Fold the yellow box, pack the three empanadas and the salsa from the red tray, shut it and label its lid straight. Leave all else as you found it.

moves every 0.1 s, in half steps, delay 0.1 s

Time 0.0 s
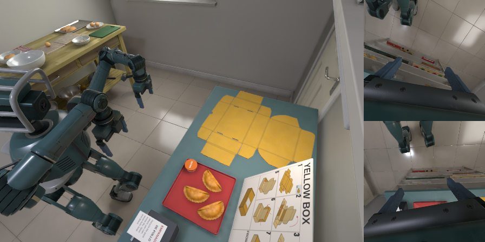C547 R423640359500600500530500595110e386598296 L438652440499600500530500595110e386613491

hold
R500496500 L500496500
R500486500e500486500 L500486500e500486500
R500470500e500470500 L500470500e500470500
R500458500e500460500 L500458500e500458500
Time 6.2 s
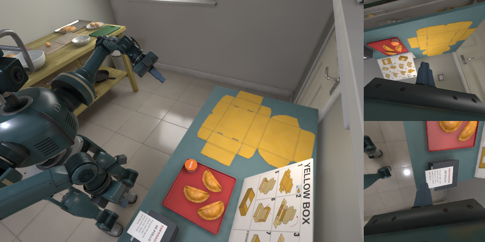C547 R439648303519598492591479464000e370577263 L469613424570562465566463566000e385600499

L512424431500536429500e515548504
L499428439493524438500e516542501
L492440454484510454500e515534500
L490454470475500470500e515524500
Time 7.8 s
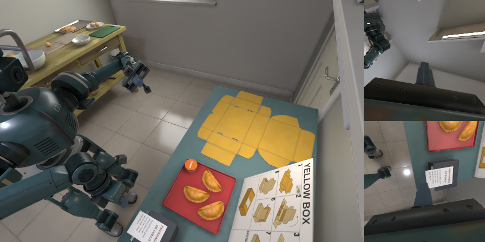C547 R439648303520598492591479464000e370577263 L453586374526474407570439537000e409622490

L419572427534558470500
L418592439543556460500
L430606455549548452500
L450610471550538448500
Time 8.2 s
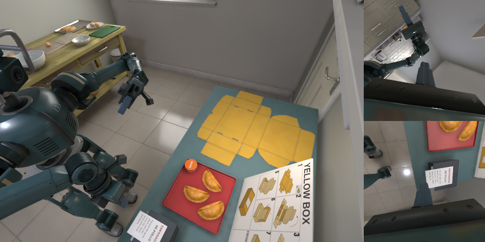C547 R439648303520598492591479464000e370577263 L436604360482502402555417488000e419618482

L471606485549532445500e530462467
L488602499547528445500e523456471
L505598510547522445500e518458474
L519592520548518447500
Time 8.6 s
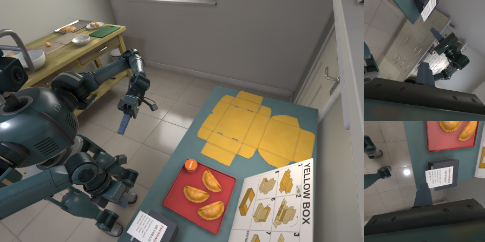C547 R439648303519598492591479464000e370577263 L432624358472540413519413454000e423612477

L533582530547516451500
L543572537546514455500
L551560540546510457500e509462476
L554548543543508458500e507460477
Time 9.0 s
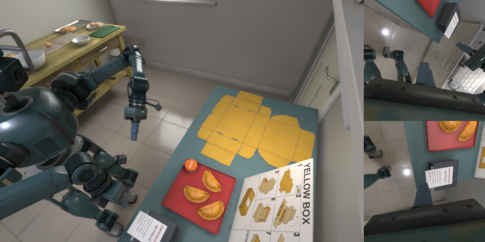C547 R439648303520598492591479464000e370577263 L441643366486579440481438423000e427603470

L556536545540506462500e504464480
L558526546537504465500e503470482
L556516545535502466500e501472484
L552506542532500470500e500474485
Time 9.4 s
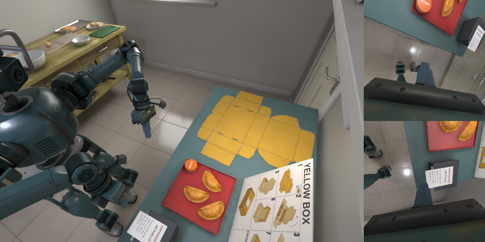C547 R439648303519598492591479464000e370577263 L453649376508593465466470411000e427596466

L547500539526500474500e498474487
L541498532523500478500e499478489
L534496526520500481500
L527494522515498485500
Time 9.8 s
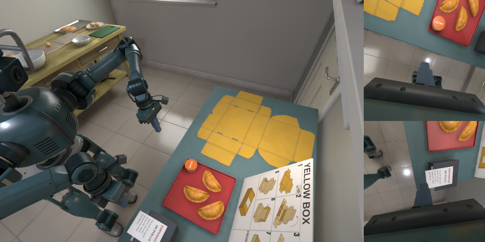C547 R439648303520598492591479464000e370576263 L462649383524595482463492408000e427591464

L520494518512498489500
L514496510508500494500
L507498504503500497500
hold
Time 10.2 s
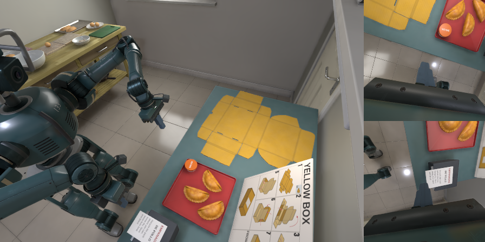C547 R439648303519598492591479464000e370577263 L465648386530595488463500407000e427590463

hold
hold
hold
B501502500
B502505499
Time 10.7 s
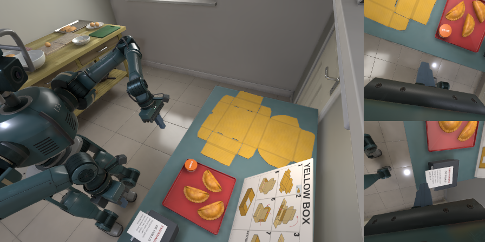C547 R439648303520598493591479464000e370577263 L465648386530595488463500407000e427590464

B503508498
B503510498
B504513498
B505515497
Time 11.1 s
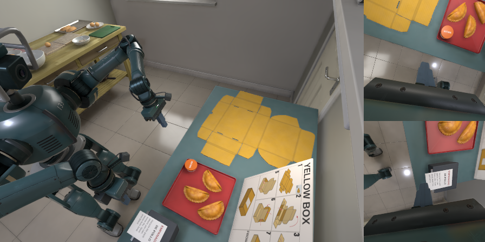C547 R441648306520598492591479463000e372577267 L468648389530595488463500407000e430590467

B507517496
B507519496
B508522496
B509524496
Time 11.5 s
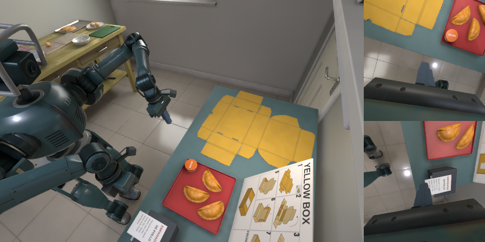C547 R446648312519598492590479462000e376577273 L473648394530595488461500408000e437590473

B510526495
B510528494
B510530494
B511531494
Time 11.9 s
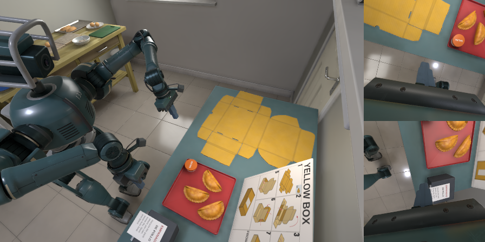C547 R452648320519598492590479461000e382577283 L481648402529595487460500408000e446590481

B512533494
B513534493
B513536493
B513537493
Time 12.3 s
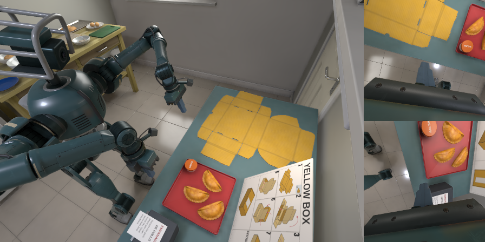C547 R461648330519598491589479459000e390577295 L492648412529595486458500409000e458590491

B513537493
B514538492
B515539492
B515540492
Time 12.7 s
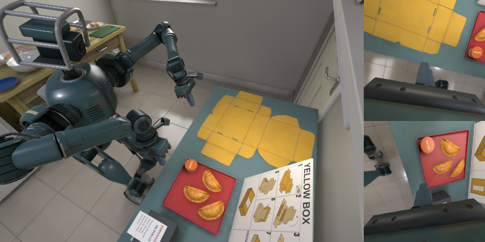C547 R471648342519598491588479457000e399576307 L503648423529595486456500410000e471590503

B514540493
B514540492
B514540492
B515540492
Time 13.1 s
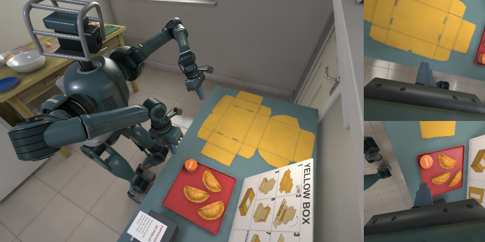C547 R481648353519598491587479455000e408576321 L515648433528595485454500411000e485590514

B515539493
B514539492
B514539492
B514538493
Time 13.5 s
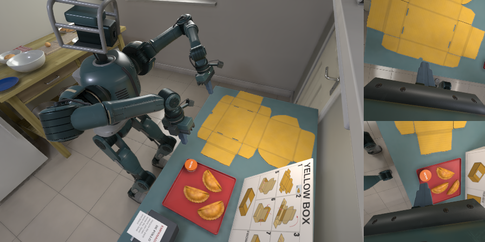C547 R491648364518598490586479453000e418577334 L528648444528595484452500412000e500590525

B513537493
B513535493
B513534493
B512533494
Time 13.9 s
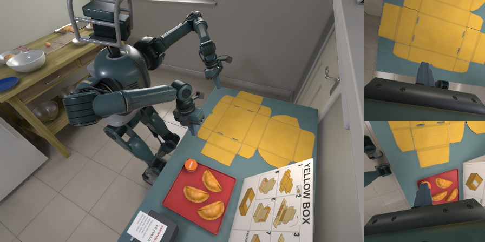C547 R501648374518598490585479451000e427576345 L539648453528595484450500413000e513590535

B511532494
B511530494
B510528494
B509526495
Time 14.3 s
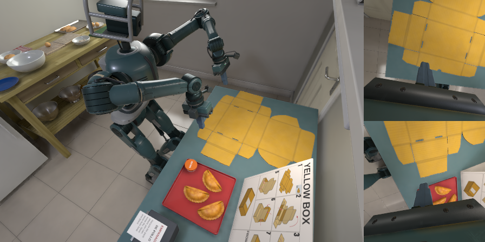C547 R510648383518598489584479450000e435576355 L549648460527595483448500414000e524590543

B509524496
B508522496
B507519496
B506517496
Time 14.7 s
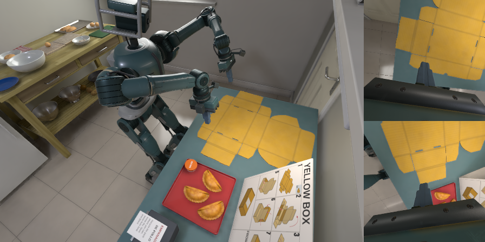C547 R516648389518598489583479449000e441576362 L556648466527595483447500415000e532590549

B505515497
B505513498
B504510498
B503508498
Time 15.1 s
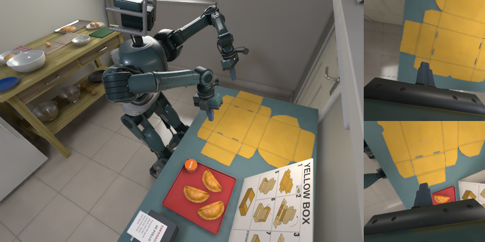C547 R520648392518598489583479448000e445576366 L561648469527595483447500415000e537590552

B502505499
B501503500
hold
hold
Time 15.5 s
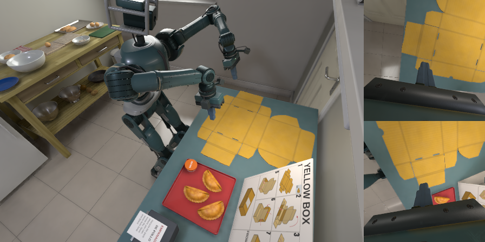C547 R521648393518598489583479448000e446576367 L562648470527595483447500415000e539590553

R501502498 L502502499
R512512487 L521512493
R527526472 L543524487
R547546451 L573544477
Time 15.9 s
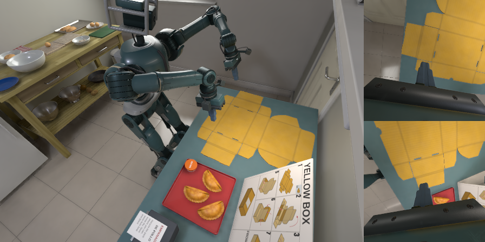C547 R523650390518598489583479448000e447578366 L566650469527595483447500415000e540592551

R563562433 L597558467501500502500
R570570422500502500500 L610566463
R573572421 L615566462
R572570423e555560510 L612566464500500500500e519544418
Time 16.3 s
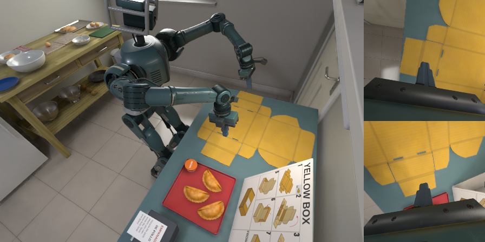C547 R538665374517598489582480447000e458590366 L589664462526595484447500415000e546600538

R569568426e556562516 L608562464
R554552443e545550517 L585548472500500500500
R536534462e530538513 L557532481
R518514482 L528514489
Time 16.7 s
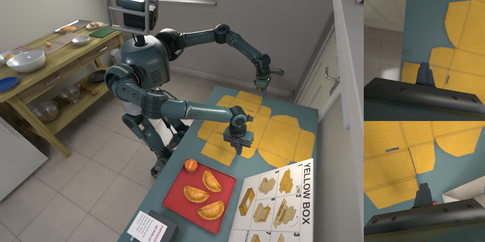C547 R549676362517598489582480447000e468601369 L608674456525596484447500415000e548609522

L509504496
hold
hold
R501522498 L504518501
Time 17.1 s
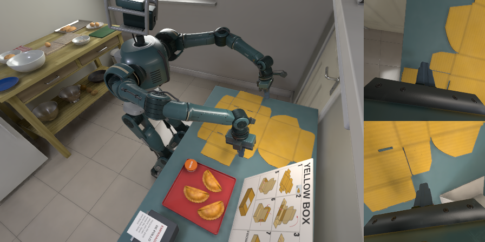C547 R550677361517598489582479447000e468602369 L609675456526595484447500415000e548610521

R501542498 L510536503
R500548500 L506544502
R499538504 L498536499
R497528510 L492528500
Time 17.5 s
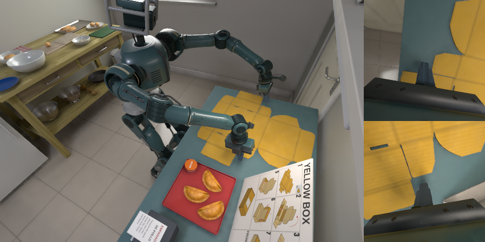C547 R550685361517598489582479447000e469606369 L610682456526595484447500415000e548614520

R494518515 L485520500
R485510525 L471510508
R472510538502498501500e482496484 L457502519500498500500
R465510542501496502500e476500481 L451500527
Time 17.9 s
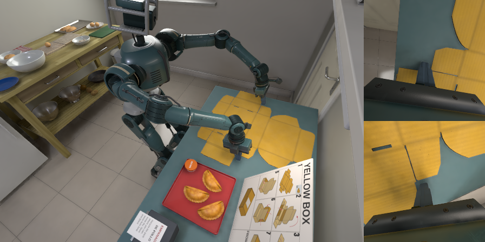C547 R547687365519597488582477448000e467606368 L604685458526595484448500415000e548613525

R464510538503496503500e479492486 L455500533500496500500
R463510535503496503500e479486488 L457500535
R460510536503496503500 L455502539499496502500
R460510538503496503500 L453500541501496502500
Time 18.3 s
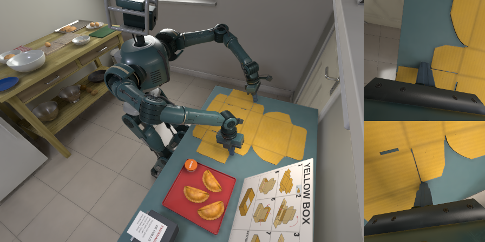C547 R541687372520597488584477451000e463603365 L594685465527595484450500413000e547609536

R458510536503496505500e479500486 L454500539502496501500
R461510535503496505500e478510483 L457500535500496500500
R464510531503496503500e481506486 L459500534
R466510530503496503500e486504490 L465502529499498502500
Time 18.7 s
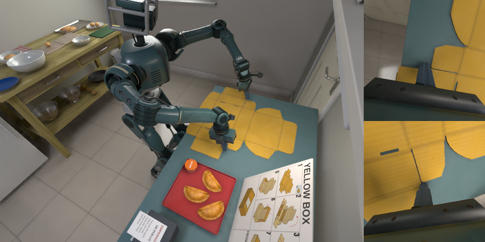C547 R534687378520597489585477453000e459602362 L584685473527595485452500412000e545607546

R470508525503496505500e490502493 L472500523502498501500
R482498512e493498496 L487490515502498501500
R489484501501500502540e492490498 L504476507500498500540
R477458508502500501540 L508456500500500500540
